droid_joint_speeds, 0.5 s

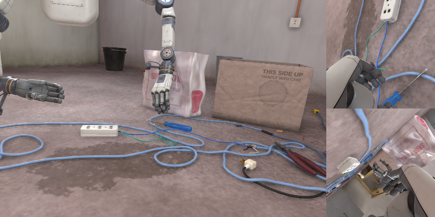R joints 26 20 -79 31 -5 66 -73, 391 -26 122, 74 67 3, -64 72 -28, 50, tips 15 14 124, 21 79 125, 4 79 125, -12 80 122, -27 82 109. L joints 44 63 -105 68 -20 6 72, 358 392 79, 2 29 -96, -73 66 18, 37, tips 15 -21 124, 21 -73 126, 4 -72 126, -13 -73 121, -28 -74 109. Torso joints 15. Camera 1246 157 329, -93 25 -26, 24 97 7

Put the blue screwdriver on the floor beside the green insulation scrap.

[0.00, 0.00, 0.00, 0.00, 0.00, 0.00, 0.00, 0.48, 0.000, 0.000, 0.000, 0.000, 0.000, 0.000, 0.000, 0.000, 0.000, 0.000, 0.000, 0.000, 0.000, 0.000, 0.000, 0.04, 0.02, -0.05, 0.04, -0.01, -0.02, 0.02, 0.61, 0.045, -0.028, -0.004, 0.002, -0.036, -0.002, 0.000, -0.019, 0.003, 0.000, -0.010, 0.002, 0.000, -0.003, 0.000, 0.000]
